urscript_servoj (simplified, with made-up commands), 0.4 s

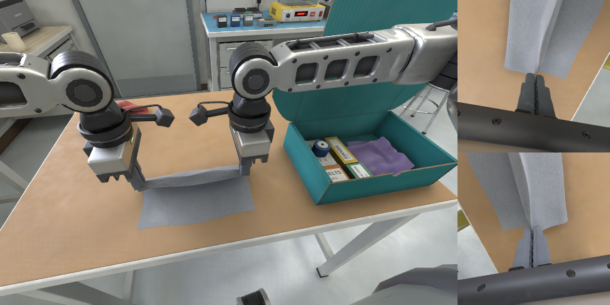R joints 98 43 -98 120 94 -85 -6, 364 -135 68, -1 0 -100, 99 -12 -1, 2. L joints 105 30 -106 109 100 -78 -20, 394 83 70, -1 0 -100, -99 12 1, 2. Torso joints 318. Base. Head -17 46. Camera 117 -24 392, 67 -21 -72, -30 -96 0
right: servoj([1.7058, 0.7456, -1.7044, 2.0944, 1.6441, -1.4905, -0.1091])
right: rq_move(250)
left: servoj([1.8260, 0.5175, -1.8451, 1.9014, 1.7418, -1.3691, -0.3546])
left: rq_move(250)
set_torso([0.318])
set_base([0.000, 0.000, 0.0000])
set_head([-0.2998, 0.8007])

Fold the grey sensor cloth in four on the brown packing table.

right: servoj([1.6985, 0.7539, -1.7444, 2.1871, 1.6078, -1.4521, -0.0258])
right: rq_move(245)
left: servoj([1.8268, 0.5379, -1.8823, 2.0014, 1.7078, -1.3256, -0.2783])
left: rq_move(244)
